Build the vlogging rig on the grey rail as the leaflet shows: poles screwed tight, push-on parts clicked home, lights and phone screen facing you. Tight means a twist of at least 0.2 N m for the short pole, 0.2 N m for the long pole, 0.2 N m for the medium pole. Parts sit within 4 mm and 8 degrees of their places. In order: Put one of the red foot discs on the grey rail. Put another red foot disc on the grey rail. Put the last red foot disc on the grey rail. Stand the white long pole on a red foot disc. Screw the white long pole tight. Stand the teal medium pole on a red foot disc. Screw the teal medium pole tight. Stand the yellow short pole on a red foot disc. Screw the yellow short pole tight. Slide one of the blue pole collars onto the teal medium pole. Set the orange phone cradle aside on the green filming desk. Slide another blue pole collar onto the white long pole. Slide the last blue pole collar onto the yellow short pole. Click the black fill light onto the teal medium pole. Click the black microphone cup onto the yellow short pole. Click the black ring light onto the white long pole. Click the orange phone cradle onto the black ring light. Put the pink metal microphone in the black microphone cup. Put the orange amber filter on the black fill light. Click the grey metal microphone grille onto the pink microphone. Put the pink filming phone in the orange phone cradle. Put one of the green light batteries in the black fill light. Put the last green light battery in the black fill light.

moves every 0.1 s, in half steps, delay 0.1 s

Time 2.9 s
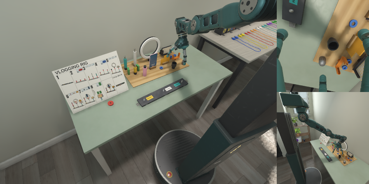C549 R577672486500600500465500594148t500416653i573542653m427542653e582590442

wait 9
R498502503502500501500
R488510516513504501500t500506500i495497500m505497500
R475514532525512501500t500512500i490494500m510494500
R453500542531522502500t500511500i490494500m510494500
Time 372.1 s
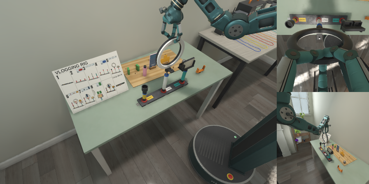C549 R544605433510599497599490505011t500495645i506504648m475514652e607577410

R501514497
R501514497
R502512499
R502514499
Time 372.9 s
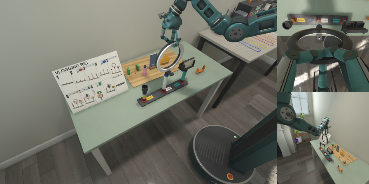C549 R544611433511599498599489505011t500495645i506504648m475514652e609580409

hold
hold
hold
R500510500
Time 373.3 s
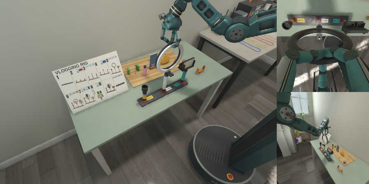C549 R544612433511599498599489505011t500495644i506504648m475514652e609580409

R500516500
R500524500
R500530500
R500536500
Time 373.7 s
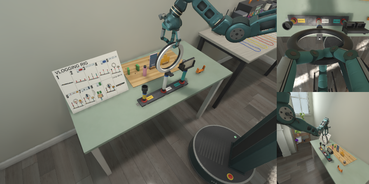C549 R544612433510599498599490505011t500495644i506504647m475514652e609580409

R498540501
Rt500520485i467481464
hold
hold
hold
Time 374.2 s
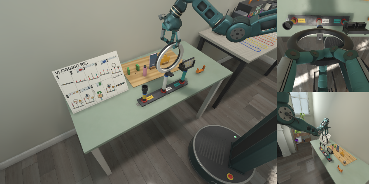C549 R544613433510599497599490506010t500495643i506503647m475515652e609580409

R501526502
R501514502
R498504501
R500494500i467481463
R501492502
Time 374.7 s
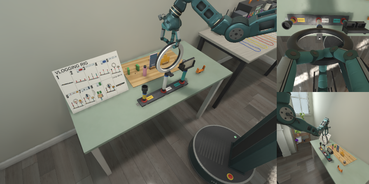C549 R544613433512599497599489506010t500495644i506503647m475515652e609580409

hold
hold
R500494500t500520484
R500496500
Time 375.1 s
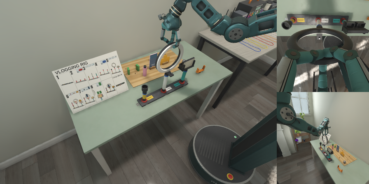C549 R544612433511599497599489506010t500495644i506503647m475514652e609580409

R500498500
R500502500t500517488i470483469m547473462
Rt500502498i486492488m532482482
Rt500482506i511506502m508495497
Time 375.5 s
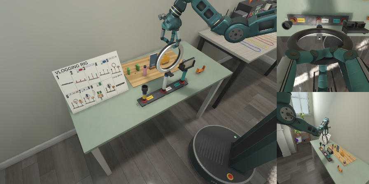C549 R544612433511599498599489506011t500495644i506503647m475514652e609580409

Rt500475508i520512505m499501500
Rt500473509i523513506
Rt500486504i518510504
Rt500497501i506503501
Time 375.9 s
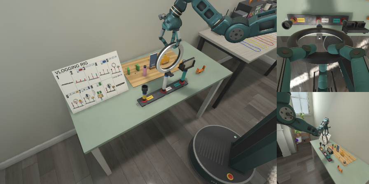C549 R544612433511599498599489505039t500472652i522512651m473515653e609580409

Ri499500500
Rt500502499
hold
Rm502499500
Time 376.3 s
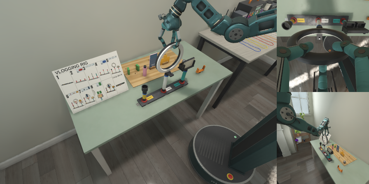C549 R544612433511599498599489505046t500469653i527515653m472516653e609580409

hold
hold
R501480502m502499499
R501460502t500497500i503502500m500500499
R498454507501498497500t500491500i508504500m494504499
